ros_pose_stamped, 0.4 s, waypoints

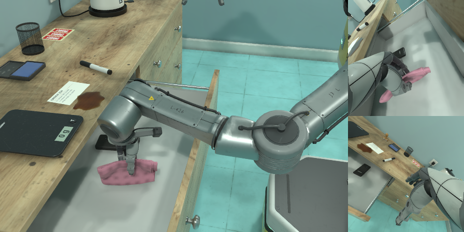R 585 -80 396, 0 0 -100, 100 0 0, 104, tips 9 -10 133, 25 112 135, 7 113 135, -11 113 131. L 692 415 85, -4 13 -99, -35 93 14, 27, tips 16 -34 132, 24 -77 135, 7 -77 135, -11 -81 131. Camera 408 1107 767, 19 -80 -57, -97 -22 -1
right_pose: {position: {x: 0.5848, y: -0.0803, z: 0.3965}, orientation: {x: -0.707, y: -0.707, z: 0.001, w: 0.000}}
right_gripper: {position: 0.1037}
right_thumb: {thumb_x: 0.0088, thumb_y: -0.0100, thumb_z: 0.1331}
right_index: {index_x: 0.0249, index_y: 0.1122, index_z: 0.1349}
right_middle: {middle_x: 0.0065, middle_y: 0.1127, middle_z: 0.1353}
right_ring: {ring_x: -0.0114, ring_y: 0.1131, ring_z: 0.1313}
left_pose: {position: {x: 0.6920, y: 0.4148, z: 0.0855}, orientation: {x: 0.177, y: -0.982, z: -0.068, w: 0.007}}
left_gripper: {position: 0.0267}
left_thumb: {thumb_x: 0.0160, thumb_y: -0.0340, thumb_z: 0.1321}
left_index: {index_x: 0.0243, index_y: -0.0767, index_z: 0.1350}
left_middle: {middle_x: 0.0066, middle_y: -0.0771, middle_z: 0.1350}
left_ring: {ring_x: -0.0109, ring_y: -0.0806, ring_z: 0.1310}

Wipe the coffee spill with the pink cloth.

right_pose: {position: {x: 0.5846, y: -0.0799, z: 0.3966}, orientation: {x: -0.707, y: -0.707, z: 0.001, w: 0.000}}
left_pose: {position: {x: 0.6923, y: 0.4144, z: 0.1255}, orientation: {x: 0.324, y: -0.945, z: -0.046, w: 0.005}}
left_gripper: {position: 0.0119}
left_thumb: {thumb_x: 0.0167, thumb_y: -0.0553, thumb_z: 0.1249}
left_index: {index_x: 0.0229, index_y: -0.0592, index_z: 0.1301}
left_middle: {middle_x: 0.0063, middle_y: -0.0680, middle_z: 0.1322}
left_ring: {ring_x: -0.0109, ring_y: -0.0754, ring_z: 0.1301}
